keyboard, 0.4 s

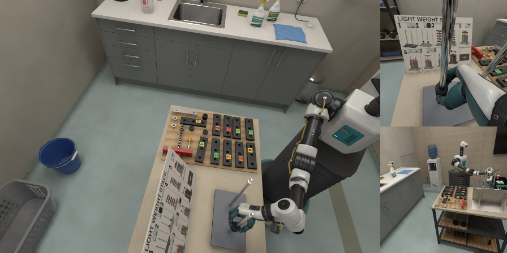R 258 904 163, -33 85 -41, -78 0 63, 28, tips 15 24 124, 24 67 126, 6 68 125, -10 42 56, -22 41 51. Base. Camera 1048, 6 80 60, 100 -7 0

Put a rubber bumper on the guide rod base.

> f68 x15 thumb 1 0 0 index 0 -1 -1 ring 0 2 -1 little -1 1 0
